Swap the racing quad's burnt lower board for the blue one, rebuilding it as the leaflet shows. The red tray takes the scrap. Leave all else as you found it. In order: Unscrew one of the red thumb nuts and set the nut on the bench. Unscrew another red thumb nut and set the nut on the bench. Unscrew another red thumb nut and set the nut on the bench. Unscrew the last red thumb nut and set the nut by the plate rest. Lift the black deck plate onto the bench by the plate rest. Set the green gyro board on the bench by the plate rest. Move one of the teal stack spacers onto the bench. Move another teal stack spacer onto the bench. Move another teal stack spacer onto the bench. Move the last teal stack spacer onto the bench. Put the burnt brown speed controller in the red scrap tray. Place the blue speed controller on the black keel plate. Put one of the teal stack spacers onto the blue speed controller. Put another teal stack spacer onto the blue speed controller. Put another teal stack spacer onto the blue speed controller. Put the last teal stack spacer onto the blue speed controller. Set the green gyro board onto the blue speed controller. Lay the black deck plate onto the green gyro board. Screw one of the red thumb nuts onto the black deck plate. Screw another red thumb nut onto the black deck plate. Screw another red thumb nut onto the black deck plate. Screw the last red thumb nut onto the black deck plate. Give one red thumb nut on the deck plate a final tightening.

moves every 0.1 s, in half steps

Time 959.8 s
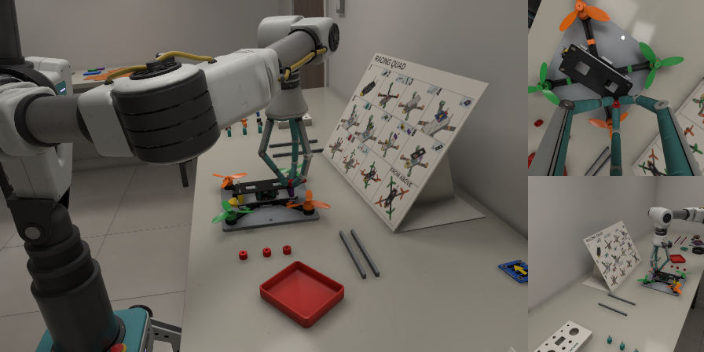C525 R510595438501600501596499529010t500489699i510505699m490506699e472531357

R498496502500424500500
R498496502500466500500
hold
Ri488493495m512496496
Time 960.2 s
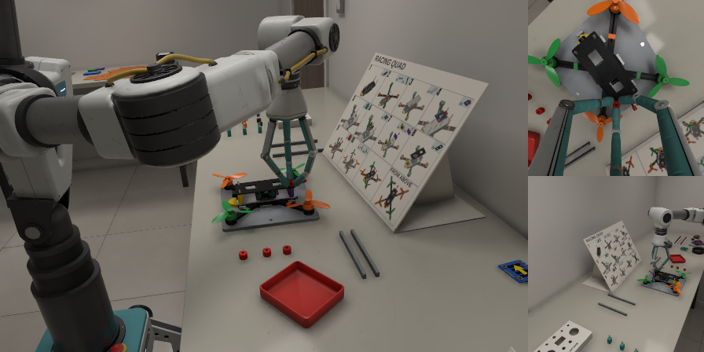C525 R510595438500600501586499551010t500489699i510505699m490506699e472531357

hold
Rt500507498i491495496m509497497
Rt500502499i497498499m503499499
Rt500499500i501500500m499500500
Rt500498500i501500500m499500500
Rt500498500i501500500m499501500
Rt500498500i502501500m498501500
Rt500496500i503501500m497502500
hold
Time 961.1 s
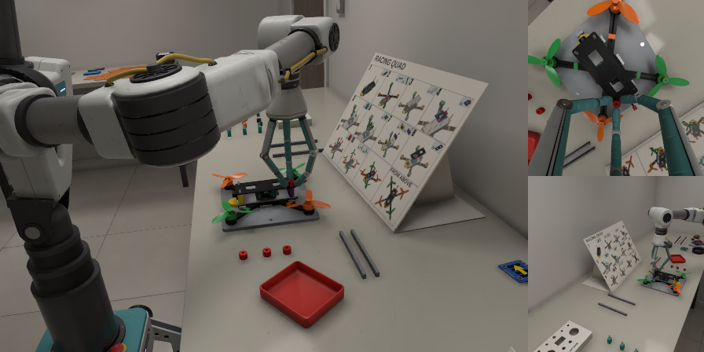C525 R510595438500600501586499551017t500485699i514508700m487508700e472531357

Ri501501500
Rt500499500
R498498502500508500500
R498498502500550500500
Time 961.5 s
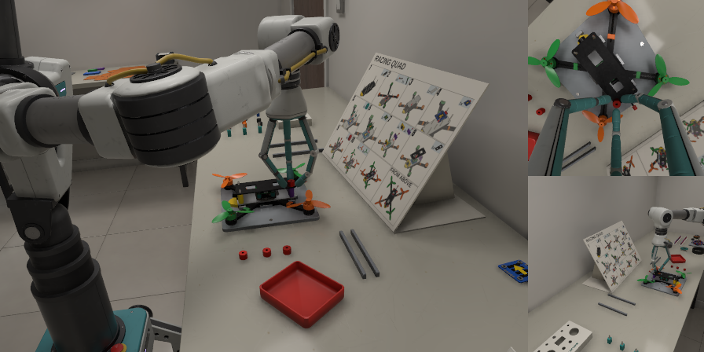C525 R510595438500600501588499548021t500483699i515508700m486509700e472531357

R498498502500598500500e498494498
R498498502500632500500
R497496503500646500500
R497498503502650500500
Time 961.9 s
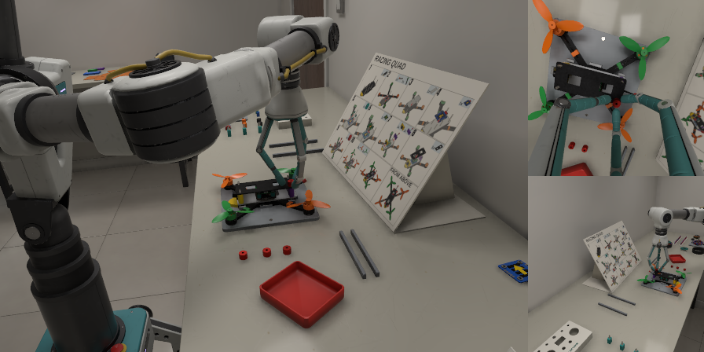C525 R510595438500600500597500476021t500483699i515508700m486509700e472530358

R498498502502652500500e498494498
R498498502502650500500
R498496502502650500500
R498498502502650500500
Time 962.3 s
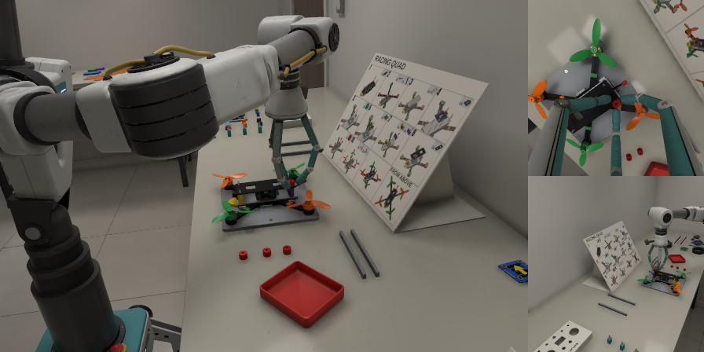C525 R510595438500600501543501410021t500483699i515508700m486509700e472529357

R498498502500652500500
R498498502500652500500e498492500
R498496502500652500500
R498496502502652500500
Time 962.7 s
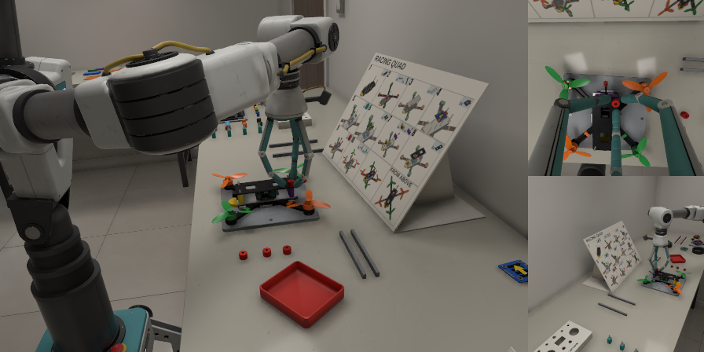C525 R510595438501600500456501410021t500483699i515508700m486509700e472528357

R498498502502652500500
R498500502502650500500e498490500
R498498502502650500500
R498496502502650500500
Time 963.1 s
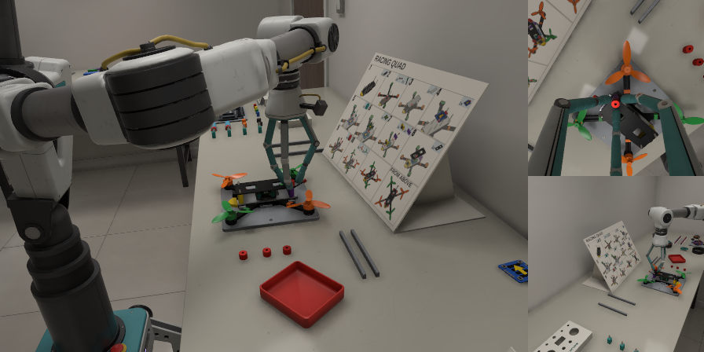C525 R510595438501600501403501477021t500483699i515508700m486509700e472526357

R498496502502652502500
R500498502500652502500
R498498502500652502500e500490502
R498498502500650500500
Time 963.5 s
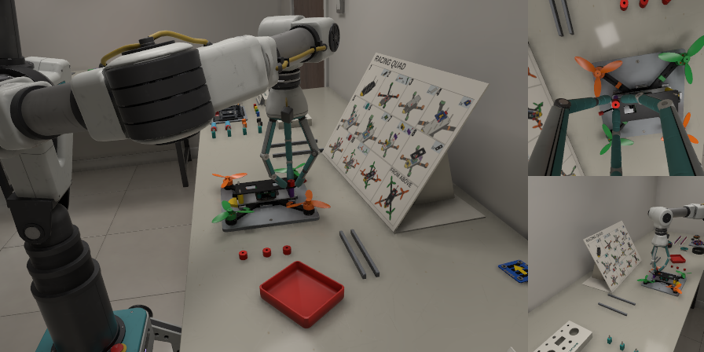C525 R510595438500600500421500562021t500483699i515508700m486509700e472525357

R498498502502650500500
R498496502502652500500
R498496502502644500500
R498498502500602500500e498492500
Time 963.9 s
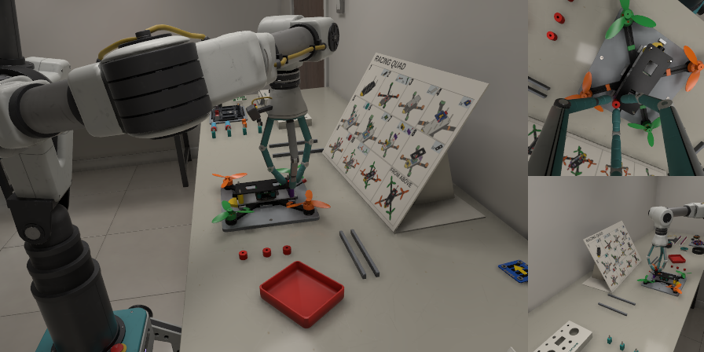C525 R510595438501600501495499600021t500483699i515508700m486509700e471523357

R498498502500554500500
hold
hold
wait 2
Rt500505500i495497500m505497500
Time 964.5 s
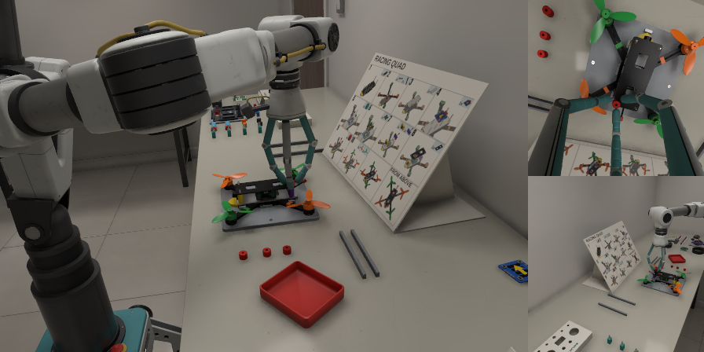C525 R510595438501600501510499599021t500483699i515508700m486509700e471522357

hold
Rt500505500i495497500m505497500
Rt500505500i499499499m501499499
Rt500501500i499500499
Rt500503498i493496497m507495497
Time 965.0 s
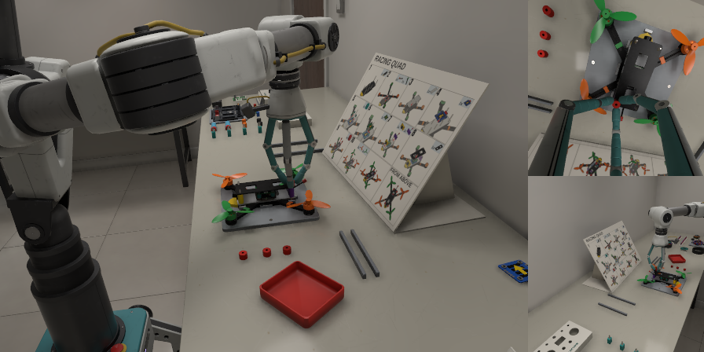C525 R510595438501600501510499600012t500489699i511506699m489507700e471522357

Rt500507497i487493496m513492496
Rt500508497i487492495m514492495
R498498502500474500500
R498498502498426500500t500509497m513494495
R498498502498382500500t500506498i492496497m509496497
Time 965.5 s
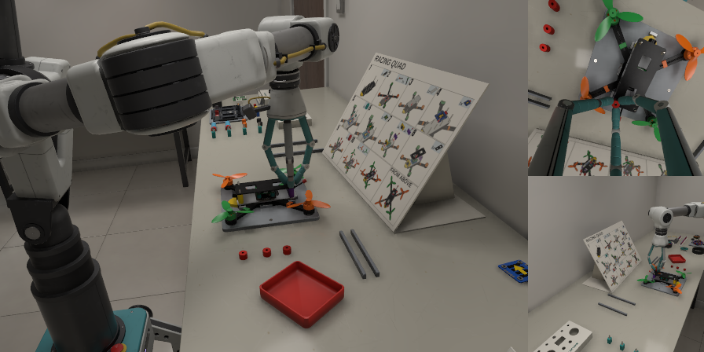C525 R510595438500600501495499600010t500489699i509506699m490506700e471522357

R498498502498358500500i493495497
R498498502498352500500i492494497e501514496
R498496502498350500500t500507498i491493497m511494496
R498496502498350498500t500508497i490493496m512494495
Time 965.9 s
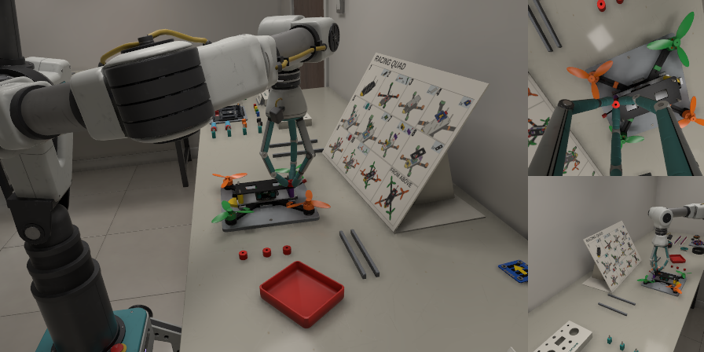C525 R510595438500600500422500563010t500489699i509506699m490506700e472524357

R498498502498348500500t500509497i489492496e500510498
R498498502498348500500
R498498502498348500500
R497498503500350500500i490492495
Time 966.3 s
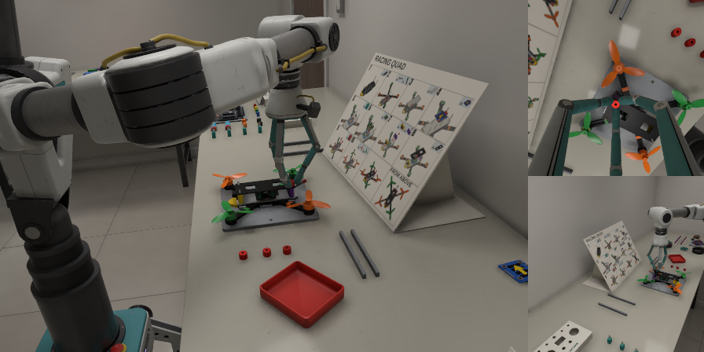C525 R510595438500600500402500479010t500489699i509505700m490506699e472526358

R498498502500350498500
R498496502500348498500e500508498
R498498502498348498500
R498496502498348500500
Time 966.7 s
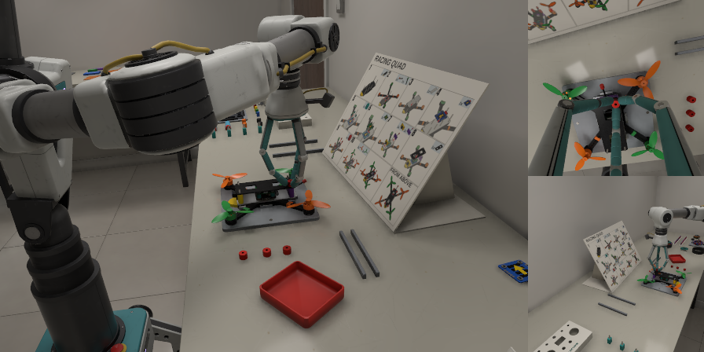C525 R510595438500600501455501411010t500489699i509505699m490506699e472528357

R498498502498348500500
R498496502498348500500
R498498502500350498500e500508498
R498496502500350500500
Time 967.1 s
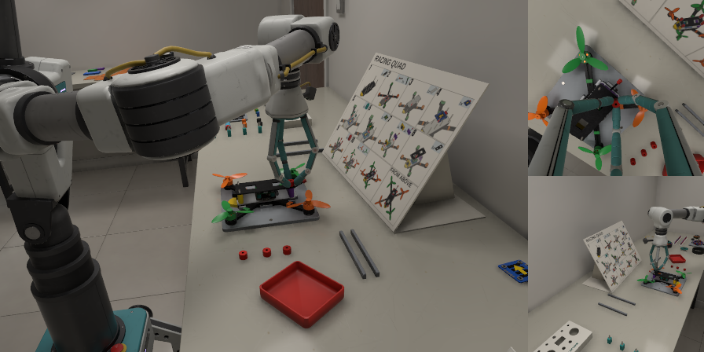C525 R510595438500600500541500409010t500489699i510505699m491506699e472529357

R498496502498350500500
R498492502498348500500i488493495m510492496
R498492502498348498500
R498492502500348500500e498504498
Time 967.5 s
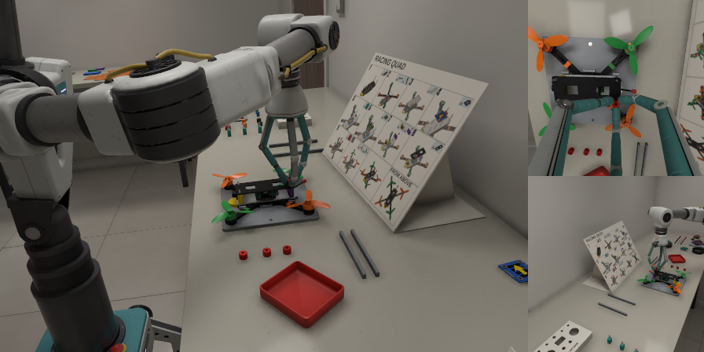C525 R510594438500600500597500475010t500489699i510505699m490506699e473530358

R498492502498350500500e498502498
R498492502498376500500
R497494503500422500500
R498498502500466500500
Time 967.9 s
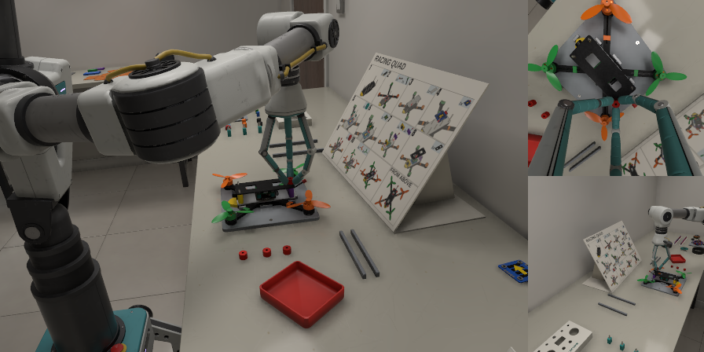C525 R510593438500600500588500547010t500489699i510505699m490505699e473530358

Rt500507498i490495497m510495497
R498498502t500506498i492496497m508496497
hold
R498494502m508495497
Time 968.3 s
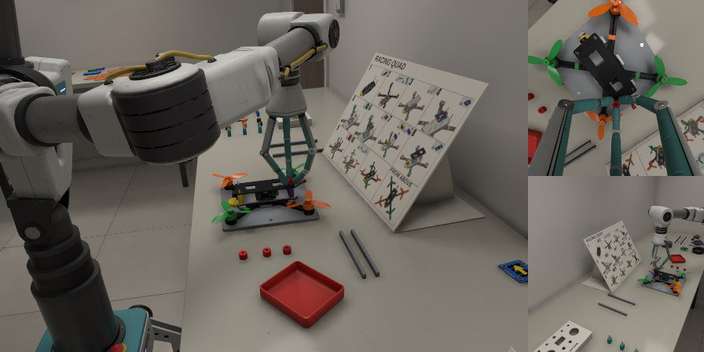C525 R510594438500600501586500551010t500489699i510505700m490506700e472531358

R498482498i491495497
R500470492500506500500
R502466472500532500500
R503472449500566500500
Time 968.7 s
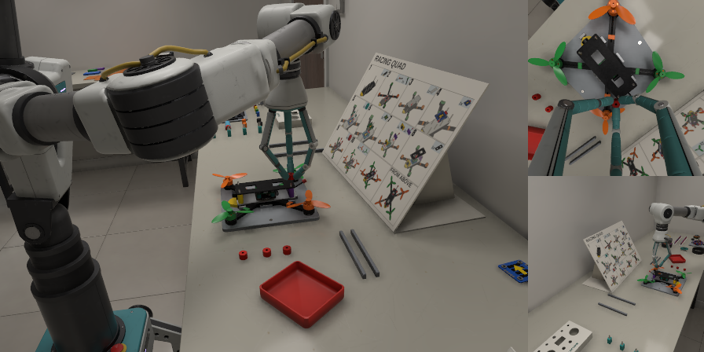C525 R510589435500600501591500542010t500489699i510505700m490506700e472529357

R505486431500600500500
R506496426500622500500e465498443
R506504424500634500500e465500445
R506506424500638500500t500507498i490494496m509494497e464502447
